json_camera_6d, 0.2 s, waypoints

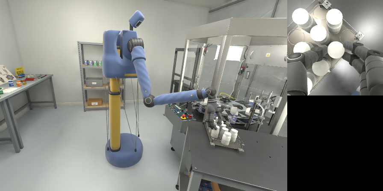R 548 231 982, 12 99 -7, -91 9 -42, 33, tips 0 -28 176, 15 28 178, -15 28 178. Base. Camera 614, 6 -94 -32
{"arm": {"position": [0.548, 0.231, 0.982], "rotation": [0.406, -0.113, -0.907, -0.905, 0.086, -0.416], "gripper": 0.033, "thumb": [0.000, -0.028, 0.176], "index": [0.015, 0.028, 0.178], "middle": [-0.015, 0.028, 0.178]}, "base": [0.000, 0.000, 0.000]}

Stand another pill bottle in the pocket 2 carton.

{"arm": {"position": [0.550, 0.201, 0.972], "rotation": [0.404, -0.117, -0.907, -0.906, 0.091, -0.414], "gripper": 0.018, "thumb": [0.000, -0.019, 0.173], "index": [0.015, 0.021, 0.176], "middle": [-0.015, 0.020, 0.176]}, "base": [0.000, 0.000, 0.000]}
